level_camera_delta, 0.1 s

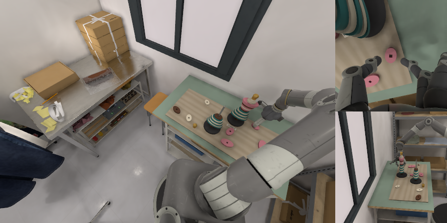R 653 800 441, 0 100 0, 87 0 49, 52, tips 0 -38 176, 30 125 157, 0 37 178, -30 122 159. Base. Camera 868, 0 83 56, 100 0 0

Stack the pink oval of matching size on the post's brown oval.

R500515500500500500499t500500500i500500500m500500501r500504496 B500500500
